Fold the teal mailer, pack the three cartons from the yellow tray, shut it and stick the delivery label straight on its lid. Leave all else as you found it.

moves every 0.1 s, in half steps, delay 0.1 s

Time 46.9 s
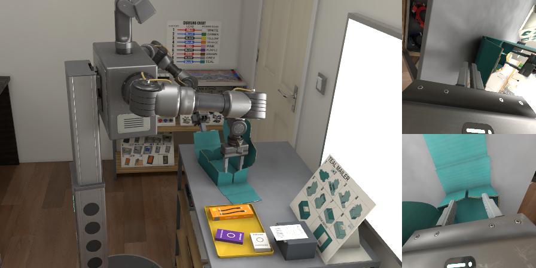C525 R547739664500600501407501463060e554642611 L518740746527571435526429434007e450649797

L508504501
hold
hold
hold
L516464468
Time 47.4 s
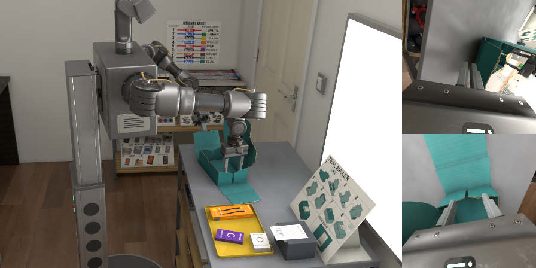C525 R547739664500600501407501463060e554642611 L519740746527571435526429434007e451649797

L529430439500500500513
L535434427502496496500
L533468431502492493527
L531492435503488490500e518510491
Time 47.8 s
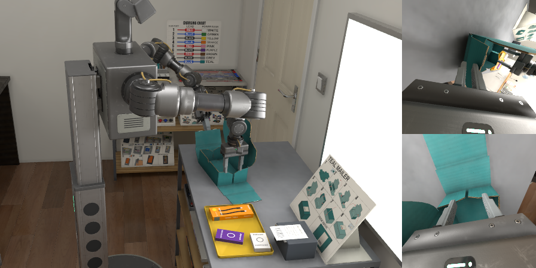C525 R547739664500600501407501463060e554642611 L523729736528571435526430434019e452645797

L532502439503488488513e522514489
L531512445505486486500
L529520449506484485508
L524532455510484487500
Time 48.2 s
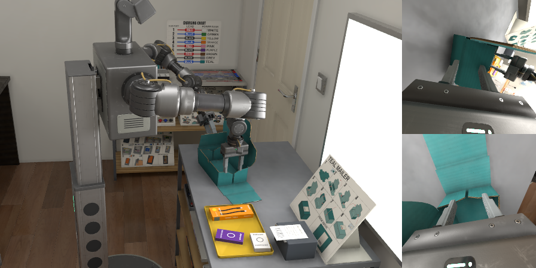C525 R547739664500600500407500463060e554642611 L528729723539570440526429434046e456648795

L521536462512486489503
L520538473514488492500
L516538481519490496500
L512538486543490508500
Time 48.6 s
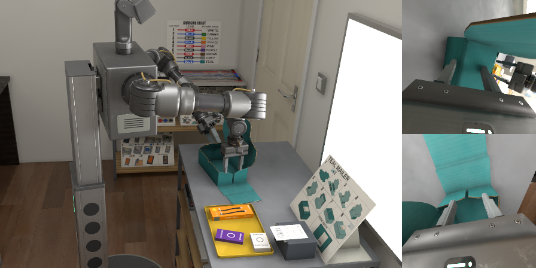C525 R547739664500600500407501463060e554642611 L532735715551570451527432432057e461655791

L509536488568492517500e628466425
L510532493576494518500e653460391
L510534500571496515494e644470371
L509538508557498513500
